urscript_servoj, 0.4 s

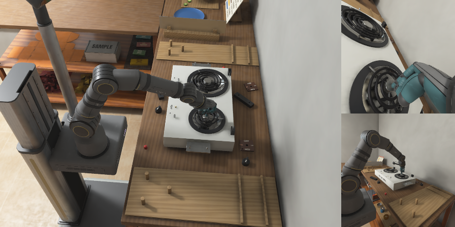R joints 4 20 16 97 13 29 -28, 553 134 111, 1 0 -100, 88 48 1, 0, tips 17 37 67, 15 38 104, 5 37 62. Torso joints 490. Base. Camera 480 -794 1140, -6 67 -74, 100 9 0
servoj([0.0646, 0.3481, 0.2811, 1.6958, 0.2202, 0.4982, -0.4924])
rq_move(255)
set_thumb([0.017, 0.037, 0.067])
set_index([0.015, 0.038, 0.104])
set_middle([0.005, 0.037, 0.062])
set_torso([0.490])
set_base([0.000, 0.000, 0.0000])

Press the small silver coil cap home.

servoj([0.0586, 0.3102, 0.2707, 1.6426, 0.2069, 0.5881, -0.4647])
set_index([0.014, 0.040, 0.105])
set_base([0.000, 0.000, -0.0001])
